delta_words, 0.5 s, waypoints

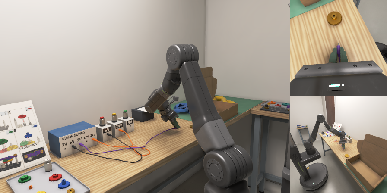R 166 438 1217, 49 84 24, 45 -1 -89, 10. Base. Camera 476, -1 20 98, 100 4 0

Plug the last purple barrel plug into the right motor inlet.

R left 62 up 33 away 17 tipnear 2 ccw 32 tipleft 2 close 10 B500500500
